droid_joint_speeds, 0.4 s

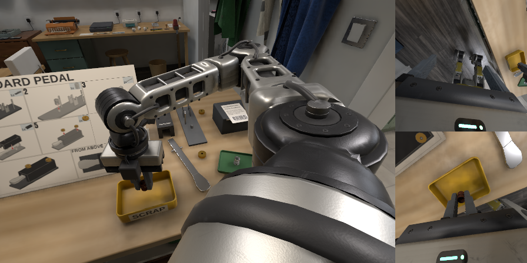R joints 81 67 -88 133 -97 88 -54, 316 -234 75, 0 0 -100, -86 -50 0, 17. L joints 132 43 -102 107 -56 98 -117, 367 168 315, 0 0 -100, 0 -100 0, 110. Torso joints 387. Base. Head -61 40. Camera 81 -74 450, 37 -67 -64, -87 -49 0

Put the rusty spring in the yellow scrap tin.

[-0.12, -0.01, -0.07, -0.08, -0.15, -0.11, -0.05, 0.92, 0.00, 0.00, 0.00, 0.00, 0.00, 0.00, 0.00, 0.00, 0.000, 0.000, 0.000, 0.000, 0.00, 0.00]
